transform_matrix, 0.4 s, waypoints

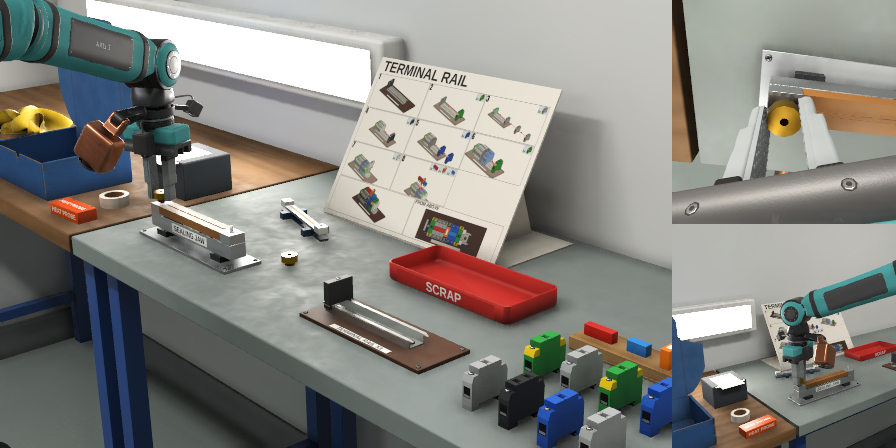R 652 -34 75, 0 0 -100, -22 -97 0, 25. Camera -1008 -910 635, 90 30 -32, 31 -95 -3
matrix: 0.975 -0.224 0.004 0.652 -0.224 -0.975 -0.003 -0.034 0.005 0.002 -1.000 0.075; gripper: 0.025

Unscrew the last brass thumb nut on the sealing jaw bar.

matrix: 0.974 -0.226 0.003 0.652 -0.226 -0.974 -0.003 -0.034 0.004 0.003 -1.000 0.075; gripper: 0.036
